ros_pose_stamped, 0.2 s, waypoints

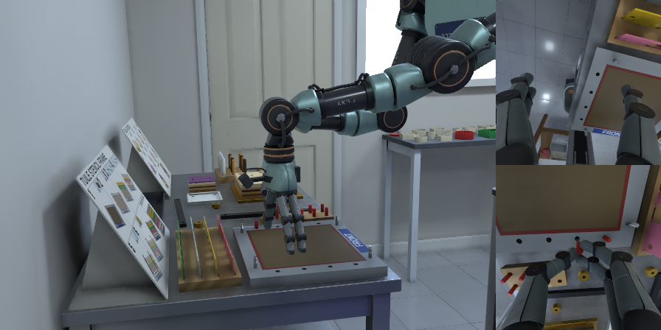R 495 -278 83, 8 3 -100, 99 -15 8, 0, tips 0 -8 145, 12 11 147, -12 2 144. L 620 53 128, 0 0 -100, 0 -100 0, 126, tips 0 75 145, 12 -74 147, -12 -74 147. Base. Camera 956 891 450, -30 -93 -20, -95 32 -3
right_pose: {position: {x: 0.4954, y: -0.2776, z: 0.0834}, orientation: {x: 0.758, y: 0.651, z: 0.042, w: 0.014}}
right_gripper: {position: 0.0000}
right_thumb: {thumb_x: 0.0000, thumb_y: -0.0082, thumb_z: 0.1445}
right_index: {index_x: 0.0115, index_y: 0.0106, index_z: 0.1465}
right_middle: {middle_x: -0.0115, middle_y: 0.0024, middle_z: 0.1442}
left_pose: {position: {x: 0.6197, y: 0.0530, z: 0.1283}, orientation: {x: -1.000, y: 0.000, z: 0.001, w: 0.001}}
left_gripper: {position: 0.1261}
left_thumb: {thumb_x: 0.0000, thumb_y: 0.0751, thumb_z: 0.1454}
left_index: {index_x: 0.0115, index_y: -0.0741, index_z: 0.1465}
left_middle: {middle_x: -0.0115, middle_y: -0.0741, middle_z: 0.1465}
base: {forward: 0.0000, left: 0.0000, turn_left: 0.000}

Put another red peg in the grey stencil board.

right_pose: {position: {x: 0.4957, y: -0.2778, z: 0.0715}, orientation: {x: 0.757, y: 0.651, z: 0.043, w: 0.015}}
right_thumb: {thumb_x: 0.0000, thumb_y: -0.0017, thumb_z: 0.1418}
right_index: {index_x: 0.0115, index_y: 0.0012, index_z: 0.1427}
right_middle: {middle_x: -0.0115, middle_y: 0.0013, middle_z: 0.1438}
left_pose: {position: {x: 0.6198, y: 0.0529, z: 0.1281}, orientation: {x: -1.000, y: 0.000, z: 0.002, w: 0.001}}
base: {forward: -0.0001, left: 0.0000, turn_left: 0.000}
